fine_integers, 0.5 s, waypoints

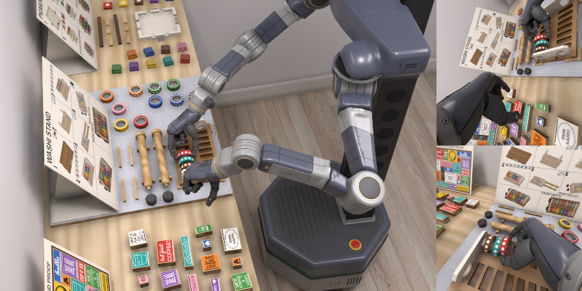R 544 139 61, -2 53 -85, 100 6 1, 26, tips 15 18 124, 15 72 126, 6 45 63, -10 43 56, -22 42 51. L 521 369 161, 22 26 -94, -75 66 0, 34, tips 15 -13 124, 15 -80 126, 6 -44 74, -10 -40 66, -21 -39 60. Base. Camera 567 1299 1476, -7 -64 -77, -99 13 -2
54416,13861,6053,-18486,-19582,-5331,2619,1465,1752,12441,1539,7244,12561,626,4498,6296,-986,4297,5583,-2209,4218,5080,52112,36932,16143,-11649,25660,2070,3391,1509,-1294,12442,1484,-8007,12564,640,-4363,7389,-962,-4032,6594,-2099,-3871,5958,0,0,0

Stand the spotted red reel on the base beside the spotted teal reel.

54416,13873,5483,-18166,-19204,-5678,1111,1613,3502,12138,1711,5631,12225,628,4424,6260,-996,4318,5578,-2143,4138,5142,52118,36947,16131,-11649,25659,2069,3370,1502,-1304,12443,1519,-8072,12563,642,-4314,7370,-964,-4033,6610,-2076,-3873,5960,0,6,-1
